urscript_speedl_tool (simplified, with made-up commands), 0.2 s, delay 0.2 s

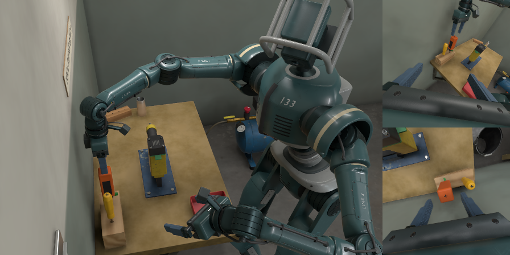R -290 884 979, 0 100 0, 21 0 -98, 68. L -24 810 701, -66 50 56, 64 -1 77, 110. Base. Camera 1147, -1 61 79, 100 1 0

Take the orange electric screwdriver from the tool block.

right: speedl(in_tool([-0.005, 0.002, 0.093, 0.00, 0.00, 0.00]), a=5)
right: rq_move(111)
left: speedl(in_tool([0.000, 0.000, 0.000, 0.00, 0.00, 0.00]), a=5)
left: rq_move(0)
set_base([0.000, 0.000, 0.00])
